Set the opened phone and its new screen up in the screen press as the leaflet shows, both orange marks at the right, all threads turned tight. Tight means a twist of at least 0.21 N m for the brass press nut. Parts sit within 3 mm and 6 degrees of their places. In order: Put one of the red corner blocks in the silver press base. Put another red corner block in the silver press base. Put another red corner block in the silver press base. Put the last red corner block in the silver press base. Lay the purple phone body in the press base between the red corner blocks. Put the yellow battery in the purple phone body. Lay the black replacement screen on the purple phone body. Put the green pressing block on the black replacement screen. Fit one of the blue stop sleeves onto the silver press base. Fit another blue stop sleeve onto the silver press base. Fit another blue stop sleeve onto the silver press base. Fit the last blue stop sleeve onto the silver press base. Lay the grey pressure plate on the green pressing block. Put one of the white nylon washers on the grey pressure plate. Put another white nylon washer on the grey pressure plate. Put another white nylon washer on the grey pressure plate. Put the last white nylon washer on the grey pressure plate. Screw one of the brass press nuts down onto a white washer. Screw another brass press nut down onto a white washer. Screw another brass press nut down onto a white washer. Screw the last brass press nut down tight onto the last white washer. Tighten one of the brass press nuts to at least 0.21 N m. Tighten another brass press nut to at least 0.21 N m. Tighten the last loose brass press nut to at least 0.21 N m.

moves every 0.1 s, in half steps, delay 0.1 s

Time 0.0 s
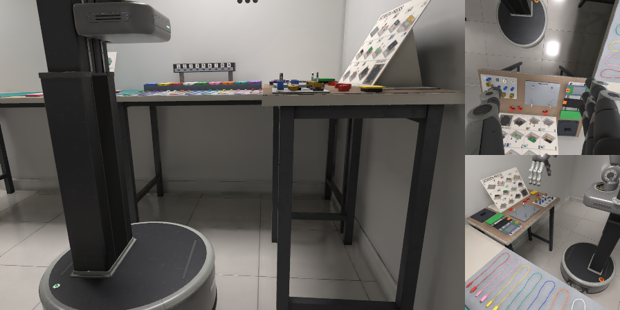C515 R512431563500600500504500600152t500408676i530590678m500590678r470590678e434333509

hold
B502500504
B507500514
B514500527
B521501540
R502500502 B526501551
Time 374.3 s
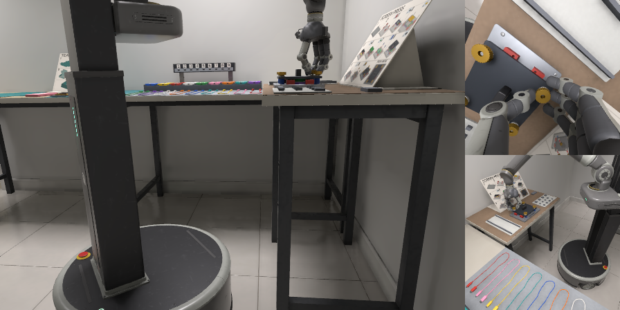C515 R577501576500600500592500540024t500476676i530516676m500523678r470513676e503376541

R502500502500608500500i500501500
R502500500498608500500
R502500500498608500500
R502500500500606500500
R502500498500606498500
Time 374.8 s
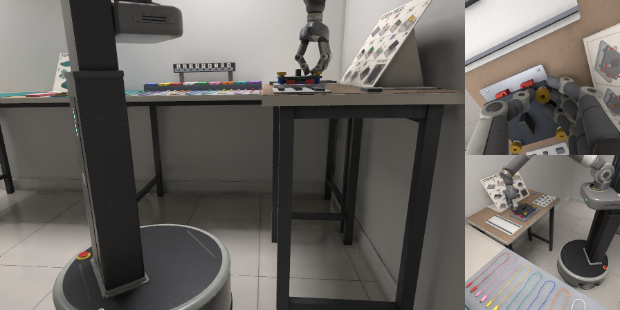C515 R577501576500600500580500440024t500476676i530517676m500523678r470513676e498377550

R500500498500608500500
R500500498500608500500
R500502498500608500500
R500500498500608500500
R500500498500606500500
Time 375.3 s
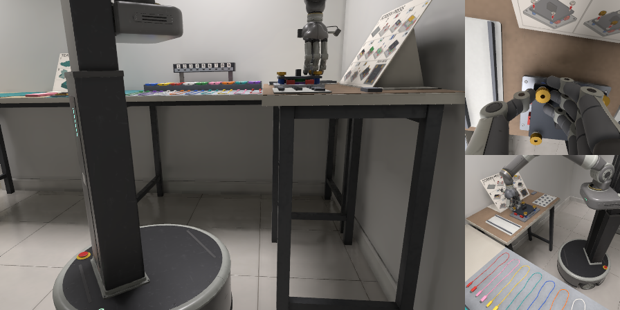C515 R577501576500600500489500401024t500476676i530517676m500523678r470513676e494381560

R498500498498606500500
R498502498498608500500
R498502498500608500500
R496500498500606500500
R496502498500606500500
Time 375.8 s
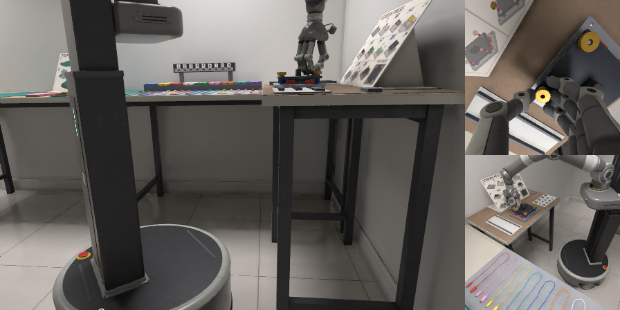C515 R577501576500600500409500459024t500476676i530517676m500523678r470513676e489387569

R496502500500606500500
R496500500500570502500
R496502500500526502500
hold
R496500500
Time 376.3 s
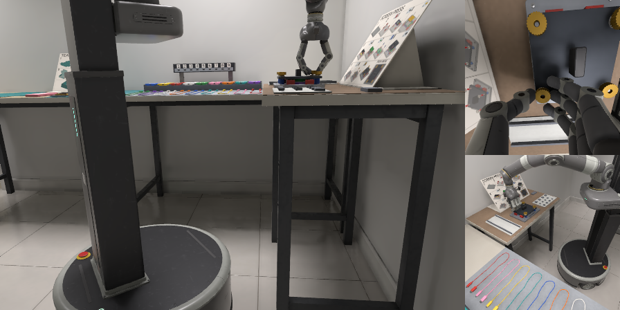C515 R577501576500600500402500521024t500476676i530517676m500523678r470513676e486393575

R500500500500500500500
hold
Rm500489496
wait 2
R498500500t500504499m500495499
R496500502500498500500t500499500m500500501
R496498502500488500500t500498500i500502500m500502500r500502500
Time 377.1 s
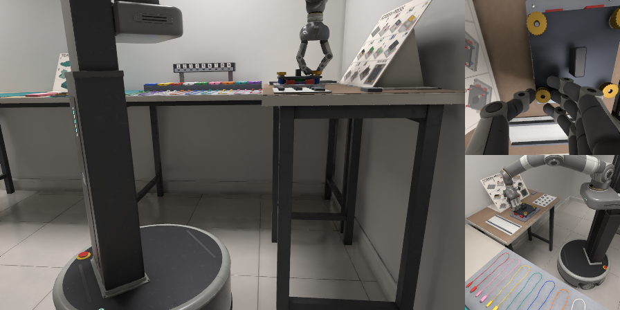C515 R577501576500600500402500521025t500476676i530517676m500524678r470513676e486393575

R496498500500474500500t500498500i500504500m500503500r500503500
R498498500500448500500t500497499i500505500m500504499r500505500
R500498500500416500500t500494500i500509501m500506500r500512501
R500498500500396500500t500494499i500508501m500504499r500512501
R500498498500392500500t500497500i500507501m500502500r500510501
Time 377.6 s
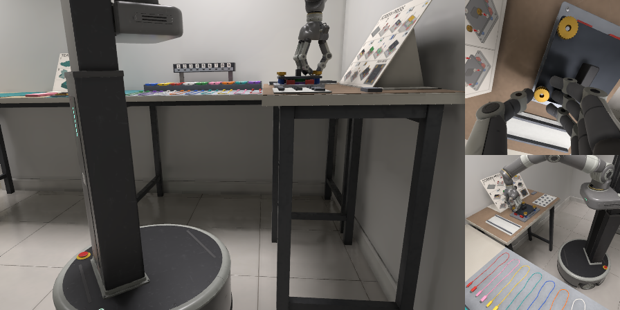C515 R577500576500600500405500470036t500469676i530524677m500529678r470521677e487389572

R500500498500392500500r500505501
R500500498500392500500t500501500r500503501
R502498500500392500500
R502498500500392500500
R500500498500392500500
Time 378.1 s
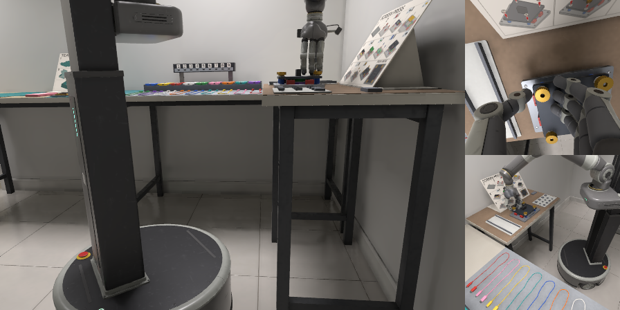C515 R577500576500600500479500402039t500468676i530529678m500530678r470529678e492382563

R500498500500394500500
R500500500500394500500
R502500500500392500500
R502500500500392500500
R500498500500394500500
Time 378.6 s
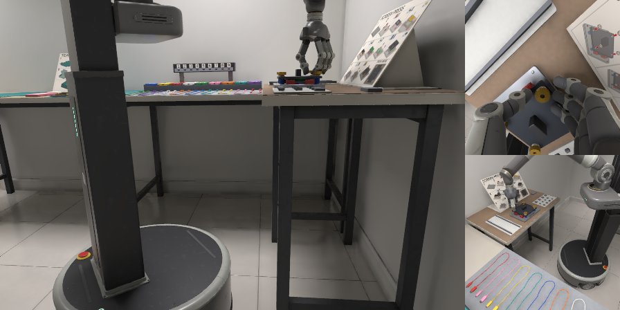C515 R577500576500600500574500433039t500468676i530529678m500530678r470529678e497378553

R500498500500392500500
R500500500500392502500
R500500500500394502500
R500500500500394500500
R500500500500392500500
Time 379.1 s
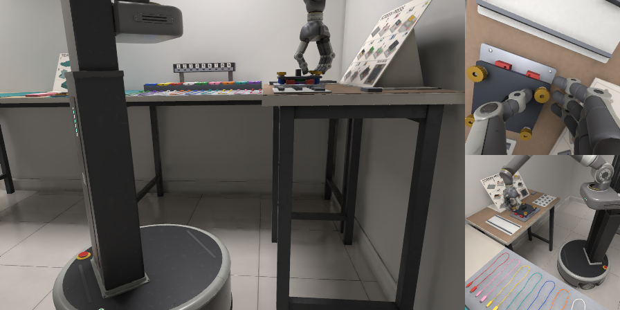C515 R577500576500600500595500530039t500468676i530529678m500530678r470529678e501376544

R498500502500392500500
R500500500500392500500
R500500500500392500500
R498500500500394500500
R498500500500394500500
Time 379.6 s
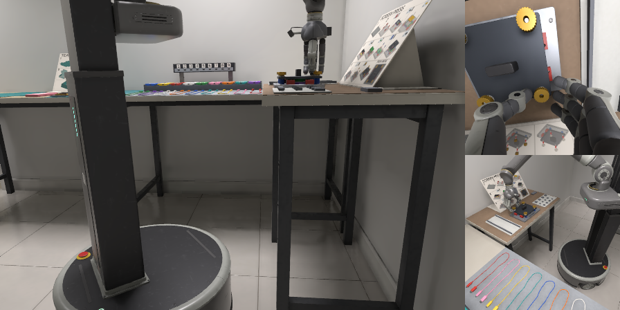C515 R577500577500600500521500598039t500468676i530529678m500530678r470529678e506376535

R498500500500392500500
R498500500500392500500
R500500500500394500500
R500498500500396500500
R500500498500398500500
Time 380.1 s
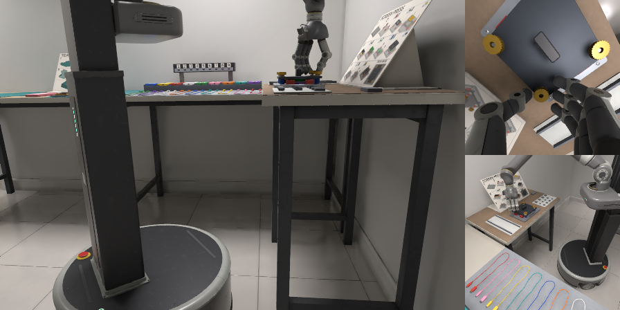C515 R577500576500600500426500568039t500468676i530529678m500530678r470529678e509377527

R500504498498398500500
R500504500500418500500e514514475
R500500500500458500500
hold
Ri500501501
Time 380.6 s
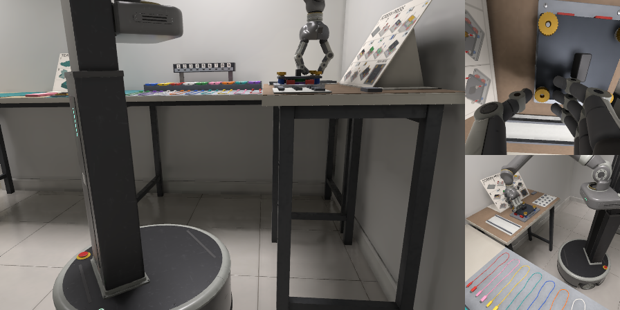C515 R577500576500600500400500506039t500468676i530529678m500530678r470529678e512380521

hold
Rt500502500i500499501m500497500r500498500
Rt500511500i500495500m500489500r500490500
hold
R500502500500502500500t500505500i500494500m500494500r500495500
R498502500500504500500t500498500i500495500m500500499r500497500
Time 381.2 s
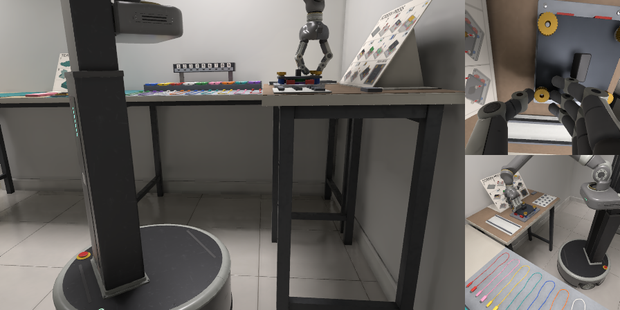C515 R577500576500600500400500506026t500473676i530525678m500523679r470522678e512380521

R498502502500516500500t500504499i500499500m500497499r500499500
R500500502500534500500t500512496i500497498m500493498r500495498
R500500500500562500500t500520493i500494497m500490497r500492497
R498500500500588500500t500520492i500493497m500489497r500492497
R498498502500600500500t500518494r500495499
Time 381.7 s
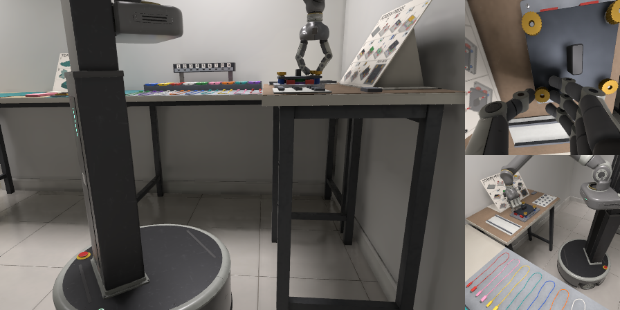C515 R577501576500600500406500534024t500475676i530519677m500522678r470516676e512380523

R496498502500602500500t500516494i500498500r500499500
R496498504500604500500t500514495i500500501
R496500504500606500500t500513496i500501501
R498500504500608500500t500512496i500502501m500489497r500502501
R498498504500608500500t500511496
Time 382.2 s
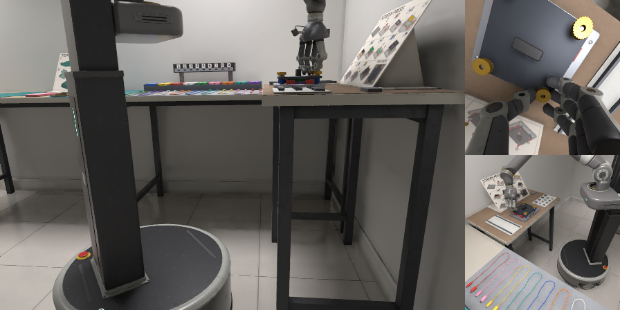C515 R577501576500600500476500597024t500477676i530515676m500523679r470512675e508377530

R498500506500608500500t500510496i500502500m500490497
R500500506500608498500t500510497r500502500
R500500504500608498500t500509497m500491497
R500500504500608500500t500510497
R502500504500608500500t500511496
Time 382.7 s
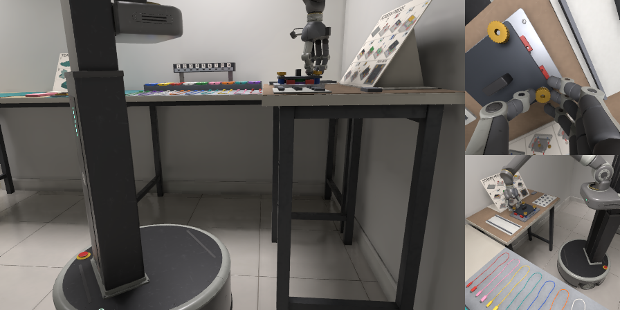C515 R577501576500600500572500569024t500476676i530517676m500523679r470515676e504376538

R502500504500608500500m500490497r500499500
R502500502500608500500t500512496
R502500502500608500500i500499500
R502500502500608498500e486502527
R502500502500608498500m500489497
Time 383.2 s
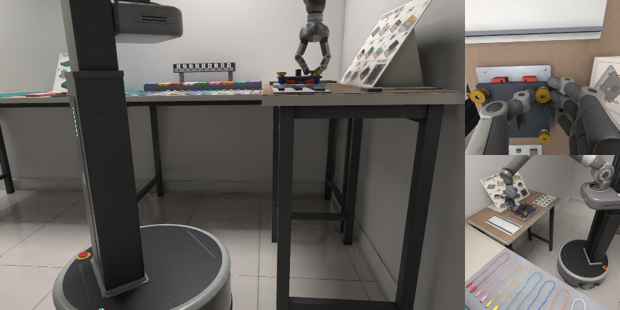C515 R577501576499600500596501473024t500477676i530517676m500524679r470514676e500377547

R502500500500608500500
R502500500500608500500
R502500498500608498500t500510497i500501500
R500500498500608500500t500509497m500489497r500501500
R500500498500608500500
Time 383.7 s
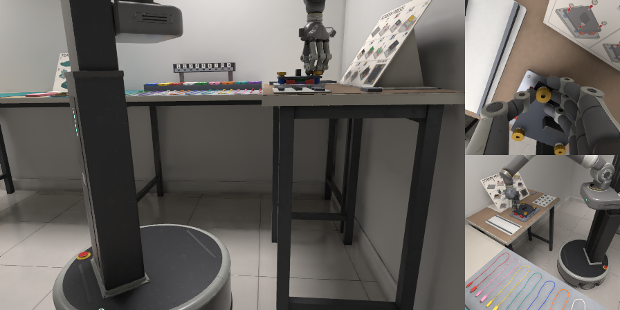C515 R577501576500600500525500403024t500477676i530517676m500524679r470514676e496379556

R500500498500608500500
R498500498500606500500
R498500498500606500500
R498500498500608500500
R496500500500608500500
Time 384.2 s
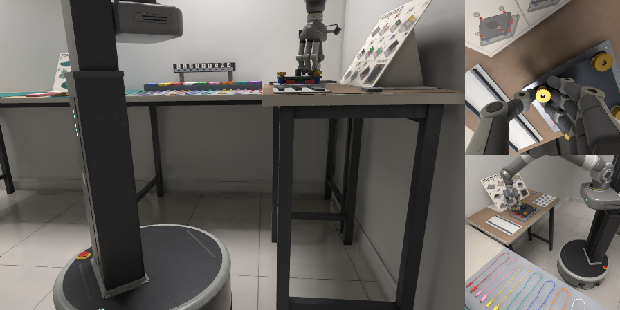C515 R577501576500600500429500430024t500477676i530518676m500524679r470515676e491384566

R496502500500608500500
R496502500500608500500
R496500500500578502500
R496500502500534502500
hold
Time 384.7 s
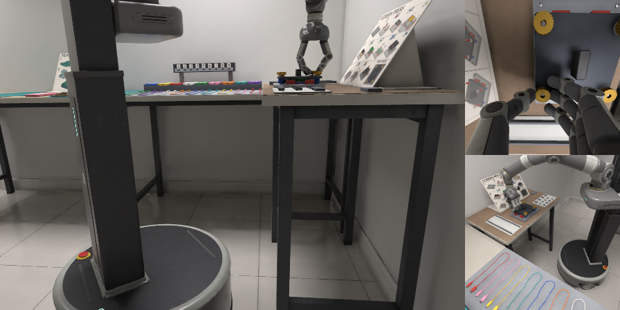C515 R577501576500600500402500517024t500476676i530518676m500523679r470515676e487391574

hold
R500500500500500500500
hold
Rt500511496i500499500m500489497r500499500
hold
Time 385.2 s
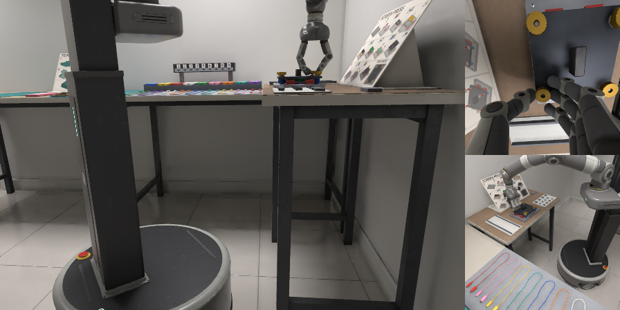C515 R577501576500600500402500522024t500476676i530518676m500523679r470515676e487392574

Rt500509497m500491497
R496500502500498500500t500503499i500501500m500496499
R494500502500496500500t500499500m500501500r500501500e493506510
R496498502500484500500t500498500i500503500m500502500r500503500e491510511
R498498502500468500500t500498500i500504500m500504500r500505500
R498498500500438500500t500497500i500505500m500505500r500506500
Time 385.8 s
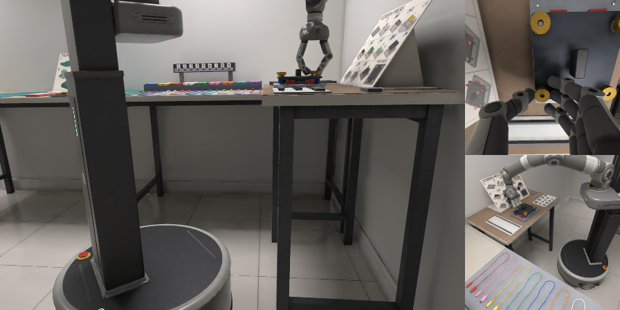C515 R577501576500600500401500512028t500473676i530519676m500525679r470516676e486393575

R500498498500408500500t500495499i500508501m500505499r500510501
R500498498500394500500t500495499i500507501r500510501
R500498498500392500500t500497500i500506502r500508502
R500498498500392500500t500499500
R500500500500392500500m500499500
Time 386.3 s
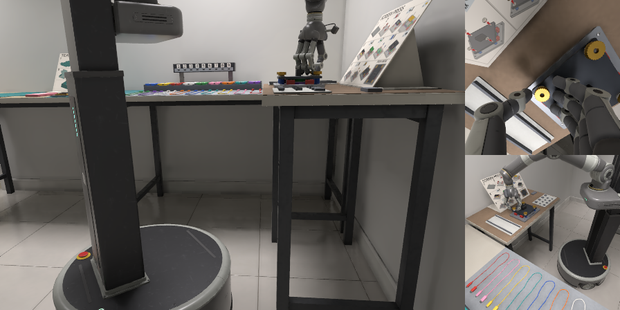C515 R576500576500600500430500429039t500468676i530528678m500530678r470528678e489386569

R502500500500392500500i500501500m500499500
R502500498500392500500
R502498500500394500500
R500498500500394500500
R500500500500392500500
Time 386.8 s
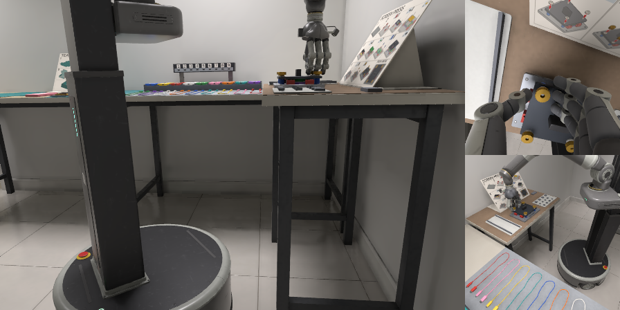C515 R577500576500600499526499404038t500468676i530529678m500529678r470529678e494380559

R500500500500392500500
R502498500500392500500
R500500500500392502500
R500500500500394502500
R500498500500394500500
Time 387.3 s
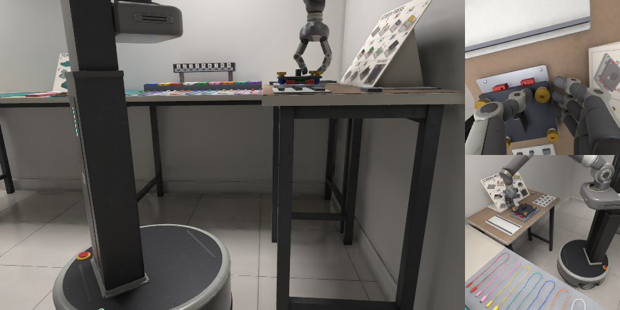C515 R577500576500600499597500475038t500468676i530529678m500529678r470529678e499377550

R500498500500392500500
R498500500500392500500
R500500502500392502500
R500500502500392502500
R500500500500394500500
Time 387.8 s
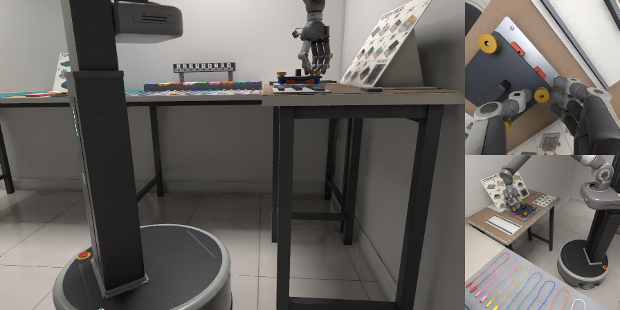C515 R577500577500600500570500572038t500468676i530529678m500529678r470529678e503376540

R498500498500394500500
R498500500500392500500
R498500500500392500500
R500500500500392500500
R500500500500394500500
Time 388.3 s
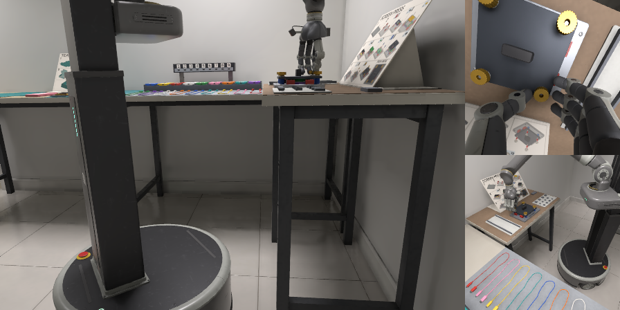C515 R577500577501600500473500596038t500468676i530529678m500529678r470529678e507376532

R500500500500396500500
R498500500500396500500
R498500498500396500500
R500504498500398500500e518516467
R500504500500430500500e518518471
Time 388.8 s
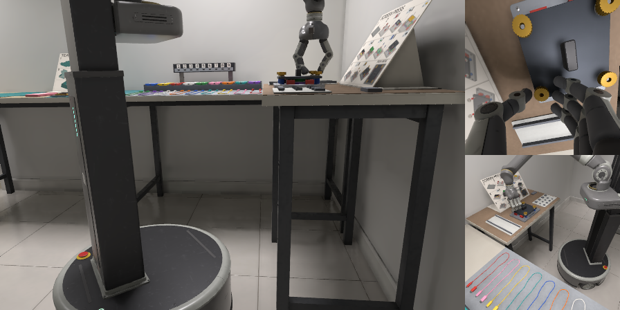C515 R576500576500600500404500528038t500468676i530529678m500529678r470529678e511378524

R500500500500472500500
hold
hold
hold
hold
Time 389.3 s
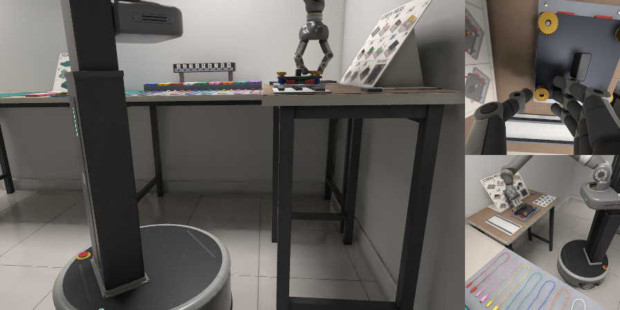C515 R576500576500600500400500506038t500468676i530529678m500529678r470529678e513380520

Ri500502500
Rt500508500i500492500m500492500r500495500
R500502500500502500500t500511500i500491500m500490500
Rt500505500i500496500m500495500r500495500
R500500500500502500500t500499500i500496500m500495500r500495500
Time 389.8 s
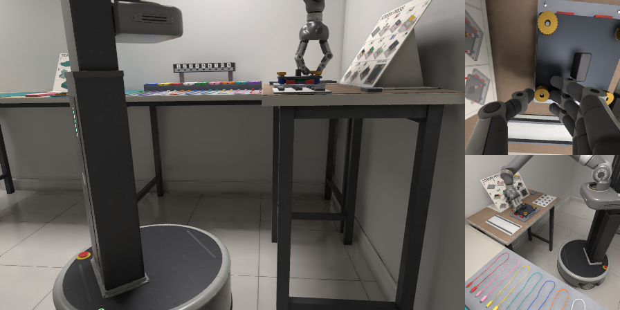C515 R577501576500600500400500507026t500473676i530522678m500523678r470525678e513381520

R498500500500512500500m500500499r500495500
R500500500500528500500t500510497i500496499m500496499r500497499
R500500502500552500500t500520493i500493497m500493497r500494497
R500500502500580500500t500524491i500491497m500489497r500492497
R498500502500596500500t500520493i500494498r500494498
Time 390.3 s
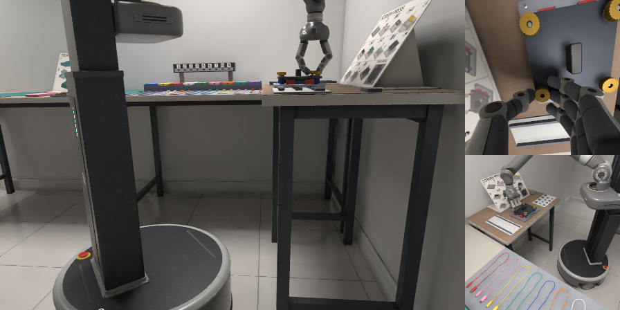C515 R577501576500600500407500537024t500476675i530516676m500523678r470518676e512380522

R496498504500602500500m500487496
R496498504500604500500t500514495m500487496r500500499
R496498506500606500500t500513495i500501500r500501500
R496498506500608500500t500512496i500502501m500488497r500502501
R498500506500608500500t500511496r500502501
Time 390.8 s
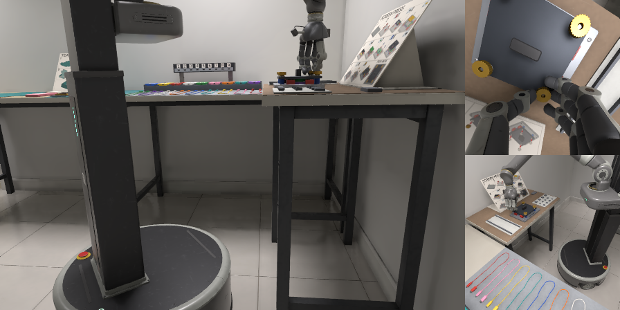C515 R577501576500600500481500598024t500477675i530512675m500524678r470514675e509378529

R498500506500608500500m500489497r500502501
R500498506500608500500t500511496
R500500506500608500500t500511496i500501500m500490497
R500500506500608500500
R502498506500608498500r500501500
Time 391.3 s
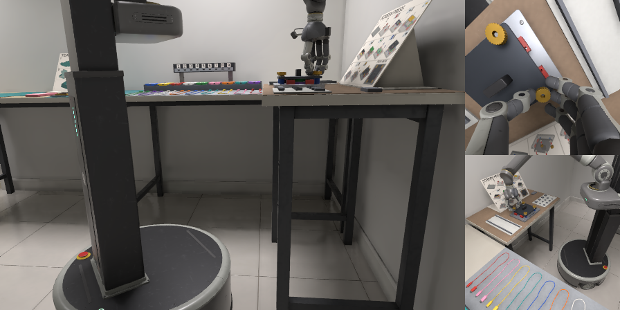C515 R577501576500600500575500566024t500476676i530514676m500523678r470516676e505376537

R502500506500608498500
R502500504500608500500
R502500504500608500500
R502500504500608500500
R502500502500608500500
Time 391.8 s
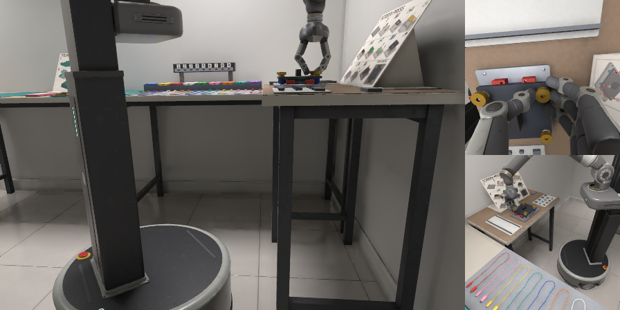C515 R577501576500600499595500469024t500477676i530515676m500524678r470517676e501377546

R502500502500608498500t500512496i500499500m500488497r500499500
R502500500500608498500e486506527
R502500500500608500500
R502500498500608500500
R502500498500608500500
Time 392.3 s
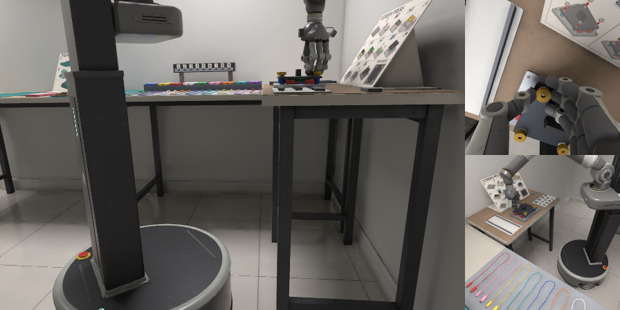C515 R577501576500600500521500402024t500477675i530514676m500524679r470516676e496379555

R500500498500608500500t500510497
R500500498500608500500i500501500
R498500498500606500500t500509497
R498500500500606500500m500489497r500501501
R498500500500608500500
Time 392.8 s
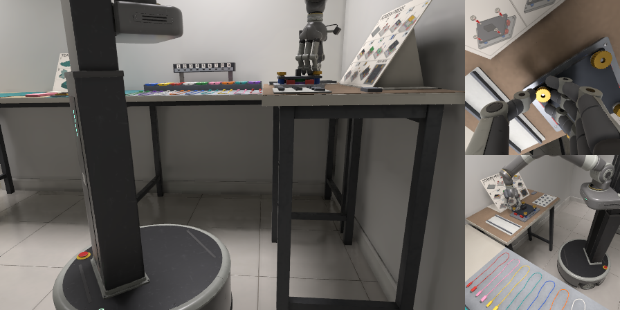C515 R577501576500600500426500433024t500476676i530514676m500524679r470516676e492383564

R498502500500608500500r500501500
R496500500500608500500t500509497
R496500500500590500500i500501501
R496502502500548500500m500490497
hold
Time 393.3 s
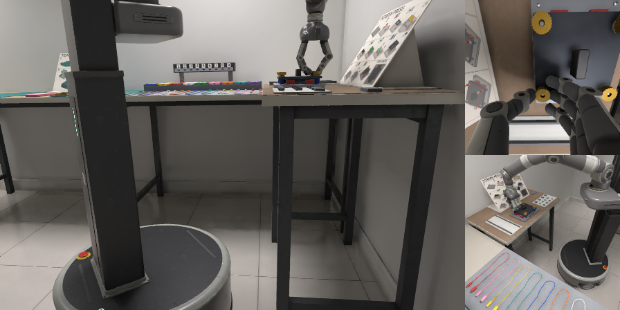C515 R577501576500600500402500519024t500476676i530515676m500523679r470517676e487391573

hold
R500500500500500500500
hold
hold
hold
hold
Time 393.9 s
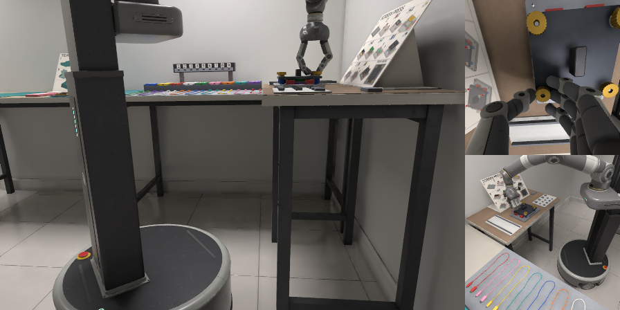C515 R577501576500600500402500521024t500476676i530516677m500523679r470517676e487391574

R498500502500498500500t500504499m500495499
R496500502500494500500t500499500m500501500e493508510
R496498502500482500500t500498500i500502500m500502500r500502500e493510512
R498498502500466500500t500498500i500504500m500503500r500503500
R498498500500434500500t500497499i500505500m500504500r500505500
R500498498500406500500t500494500i500510501m500506500r500508501
